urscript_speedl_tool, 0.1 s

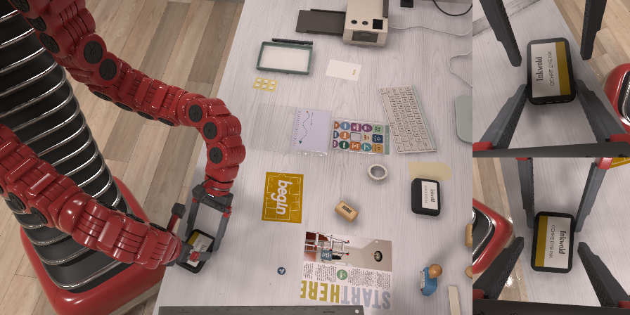R -157 1107 560, 22 88 42, 87 1 -49, 80. L -132 1135 597, -29 80 -53, -87 0 49, 69. Camera 1150, -3 80 60, 100 4 0

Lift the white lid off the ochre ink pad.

speedl(in_tool([-0.011, 0.005, 0.037, 0.00, 0.00, 0.00]), a=5) # right
rq_move(0) # right
speedl(in_tool([0.000, 0.000, 0.000, 0.00, 0.00, 0.00]), a=5) # left
rq_move(67) # left
